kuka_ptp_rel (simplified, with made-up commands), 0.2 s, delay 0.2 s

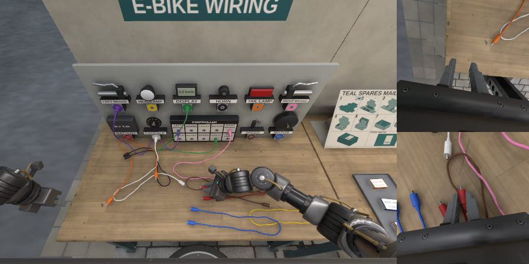R joints 22 23 -56 90 -42 -33 -147, 425 -35 817, 20 55 -81, 94 -34 0, 13. L joints 50 82 -82 119 -57 -22 -67, 322 490 951, 10 -1 -99, -10 -99 0, 28. Torso joints 905. Base. Head 0 52. Camera 126 0 1595, 62 0 -78, 0 -100 0

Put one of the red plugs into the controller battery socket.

R: PTP_REL {A1 -0.05, A2 0.28, A3 0.49, A4 2.72, A5 -1.15, A6 -2.11, A7 2.98}
R: GRIP(0.3)
